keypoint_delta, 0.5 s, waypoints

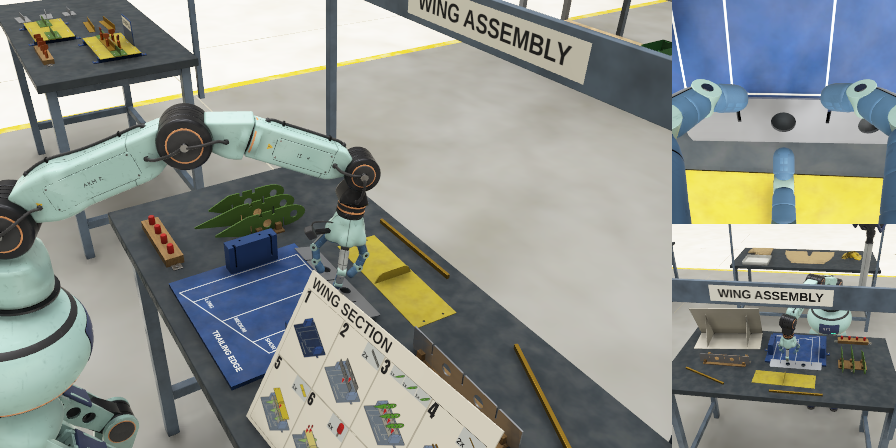R 6 878 1148, -18 98 -12, -3 12 99, 59, tips 0 -37 143, 33 19 143, -33 19 144. Base. Camera 939, 0 54 84, 100 -1 0

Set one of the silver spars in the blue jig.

R500500500503490417497510583t500455503i538522503m462522503 B500500500
